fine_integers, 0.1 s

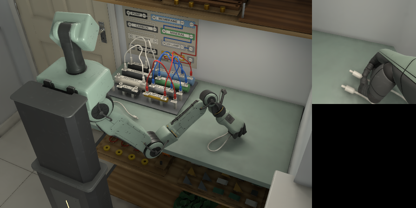R 569 -439 25, 34 -6 -94, -31 -95 -5, 0, tips 23 45 129, 25 62 130, 8 52 82, -13 49 73. Base. Camera -666 -653 1249, 67 36 -65, 44 -90 -4
56883,-43905,2510,30476,-4966,5502,0,2294,4536,12880,2535,6208,12954,822,5244,8202,-1333,4855,7334,0,0,0

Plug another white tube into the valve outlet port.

56868,-44041,3260,30490,-4966,5478,0,2396,5653,12315,2739,5296,12485,822,5244,7802,-1334,4956,7029,3,0,0
